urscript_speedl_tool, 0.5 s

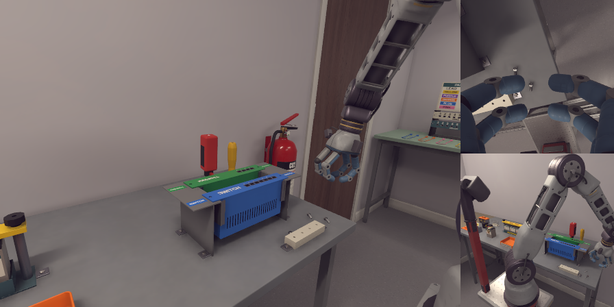R 310 266 699, -19 98 1, 93 18 32, 23, tips 18 -20 131, 18 19 131, -18 19 130, -18 -19 131. Base. Camera 377, 1 27 96, 100 -3 0

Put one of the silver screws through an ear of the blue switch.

speedl(in_tool([0.008, -0.047, 0.112, -0.01, 0.03, 0.19]), a=5)
rq_move(208)
set_thumb([0.000, 0.000, 0.000])
set_index([0.000, 0.000, 0.000])
set_middle([0.000, 0.000, 0.000])
set_ring([0.000, 0.000, 0.000])
set_base([0.000, 0.000, 0.000])
